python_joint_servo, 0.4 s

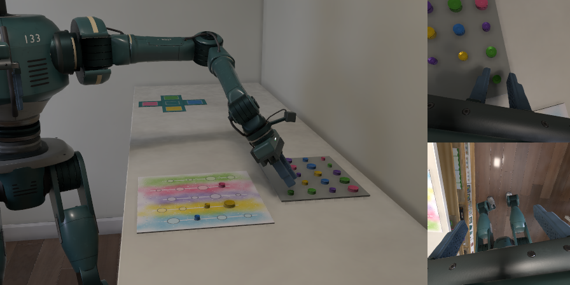R joints 113 28 -85 112 -65 96 -94, 347 -60 281, 0 0 -100, 0 -100 0, 110. L joints 91 82 -113 93 -129 56 79, 467 591 48, 38 44 -81, 76 -66 -1, 29. Torso joints 421. Base. Camera 1334 -53 510, -85 42 -33, 45 90 0
right.servo_j([1.976, 0.487, -1.492, 1.955, -1.137, 1.677, -1.635])
right.gripper.move(0.110)
left.servo_j([1.584, 1.432, -1.964, 1.625, -2.252, 0.970, 1.374])
left.gripper.move(0.029)
torso.move(0.421)
base.move(0.000, 0.000, 0.000)

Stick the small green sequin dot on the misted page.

left.servo_j([1.579, 1.425, -1.964, 1.607, -2.243, 0.956, 1.361])
